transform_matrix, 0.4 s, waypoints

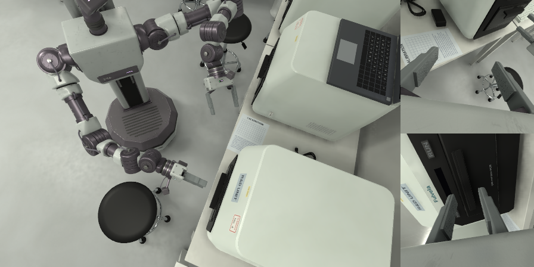R 737 168 900, 70 70 -14, -10 -10 -99, 40. L 477 370 926, 83 -5 -56, 2 -99 12, 104. Camera 820 73 1751, -31 18 -93, 39 92 4
right matrix: 0.705 -0.102 0.702 0.737 -0.710 -0.102 0.697 0.168 0.000 -0.989 -0.145 0.900; gripper: 0.040
left matrix: 0.560 0.020 0.828 0.477 0.110 -0.993 -0.051 0.370 0.821 0.120 -0.558 0.926; gripper: 0.104

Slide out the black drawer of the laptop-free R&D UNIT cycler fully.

right matrix: 0.705 -0.096 0.702 0.779 -0.709 -0.098 0.698 0.212 0.001 -0.991 -0.137 0.892
left matrix: 0.560 0.019 0.829 0.477 0.110 -0.993 -0.051 0.370 0.822 0.119 -0.558 0.926
